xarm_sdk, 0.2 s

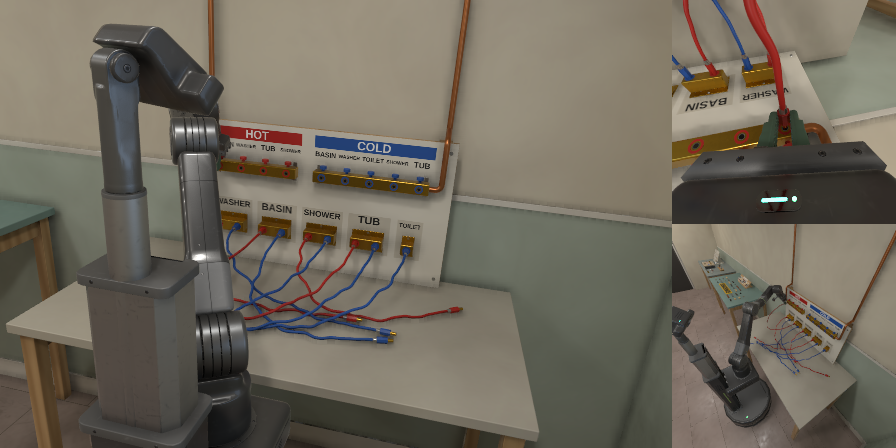R 740 327 1141, 49 14 -86, -2 99 15, 16. Base. Camera -701 -380 1531, 92 19 -34, 23 -97 6
arm.set_servo_cartesian([740.1, 327.4, 1140.7, 170.3, 29.0, 176.6])
arm.set_gripper_position(126)
base.move(0.0, 0.0, 0.0)

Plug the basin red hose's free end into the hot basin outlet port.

arm.set_servo_cartesian([745.7, 327.3, 1140.7, 170.3, 29.0, 176.5])
arm.set_gripper_position(0)
